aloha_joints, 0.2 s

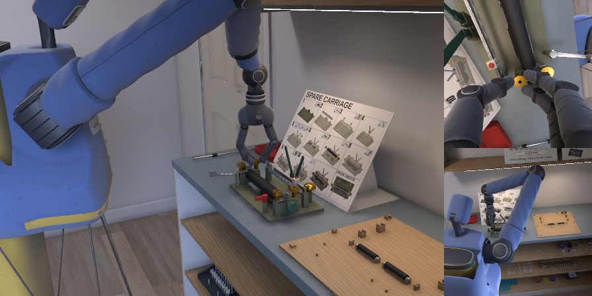R joints 125 20 -119 118 -60 21 16, 638 -6 95, 0 1 -100, -98 18 0, 14, tips 0 -18 176, 15 19 178, -15 17 177. Torso joints 588. Base. Camera 323 -1454 597, 13 94 -30, 99 -15 -5
[2.181, 0.340, -2.074, 2.059, -1.053, 0.372, 0.281, 0.09, 0.000, -0.018, 0.176, 0.015, 0.019, 0.178, -0.015, 0.017, 0.177, 0.588, 0.000, 0.000, 0.000]

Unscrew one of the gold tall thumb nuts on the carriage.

[2.209, 0.325, -2.110, 2.064, -1.010, 0.378, -0.160, 0.00, 0.000, -0.012, 0.174, 0.015, 0.012, 0.176, -0.015, 0.013, 0.176, 0.588, 0.000, 0.000, 0.000]
